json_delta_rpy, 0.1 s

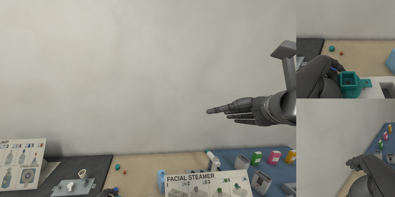R 289 -372 614, 85 22 -49, 17 -97 -15, 96, tips 15 -12 123, 21 106 124, 4 106 125, -13 107 122, -28 104 102. L 412 3 141, -2 -61 -79, -100 3 0, 39, tips 15 -11 124, 15 -85 126, 6 -45 63, -10 -43 56, -22 -42 51. Base. Head -20 16. Camera 78 -33 749, 90 -33 -28, -34 -94 0

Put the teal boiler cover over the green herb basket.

{"left": {"position": {"x": -0.2, "y": 0.0, "z": -2.5}, "grip": 0.25}}
